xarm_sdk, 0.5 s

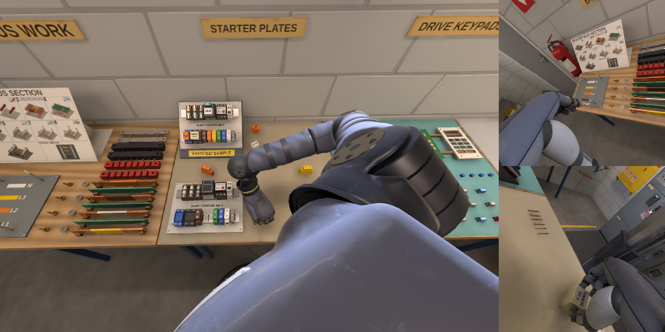R 234 -243 48, 0 0 -100, -99 12 0, 16, tips 15 25 124, 16 69 125, 6 44 74, -10 40 66, -21 39 59. L 494 359 431, 0 0 -100, -100 0 0, 96, tips 15 12 123, 21 -106 124, 4 -106 125, -13 -107 122, -28 -104 102. Base. Head -44 57. Camera 100 -48 728, 39 -37 -84, -69 -72 0
right.set_servo_cartesian([234.0, -242.6, 47.9, -179.9, 0.3, -97.1])
right.set_gripper_position(146)
right.move_thumb(15.2, 24.8, 124.5)
right.move_index(15.6, 68.7, 125.5)
right.move_middle(6.5, 43.8, 73.7)
right.move_ring(-9.8, 40.1, 65.8)
right.move_little(-21.3, 39.1, 59.0)
left.set_servo_cartesian([494.2, 358.7, 430.9, 179.9, -0.1, -89.9])
left.set_gripper_position(850)
left.move_thumb(15.0, 12.0, 123.1)
left.move_index(21.1, -105.6, 124.2)
left.move_middle(4.0, -106.2, 125.3)
left.move_ring(-12.6, -106.9, 121.5)
left.move_little(-28.1, -104.4, 102.2)
base.move(0.0, 0.0, 0.0)
head.move(-44.0, 57.5)

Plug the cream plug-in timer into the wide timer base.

right.set_servo_cartesian([237.6, -239.1, 66.0, -180.0, 0.3, -99.6])
right.set_gripper_position(6)
right.move_thumb(16.2, 42.4, 119.7)
right.move_index(17.5, 52.1, 120.7)
right.move_middle(6.5, 43.9, 67.8)
right.move_ring(-9.8, 40.0, 60.2)
right.move_little(-20.5, 39.6, 54.9)
left.set_servo_cartesian([494.4, 358.8, 430.8, 179.9, -0.1, -89.9])
